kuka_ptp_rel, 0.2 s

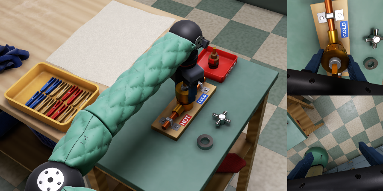R joints -14 123 23 94 122 -93 16, 674 -586 295, 0 0 -100, 0 -100 0, 110. L joints 100 25 -89 101 99 -93 -17, 735 -39 78, 0 0 -100, -100 6 0, 54. Torso joints 479. Base. Camera 125 490 943, 58 -36 -73, -60 -80 -8

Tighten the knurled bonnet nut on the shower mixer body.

R: PTP_REL {A1 -0.01, A2 -0.02, A3 -0.02, A4 0.06, A5 -0.03, A6 0.05, A7 0.04}
L: PTP_REL {A1 -0.88, A2 0.03, A3 1.01, A4 0.06, A5 -0.63, A6 -0.67, A7 -23.40}
L: GRIP(44.6)
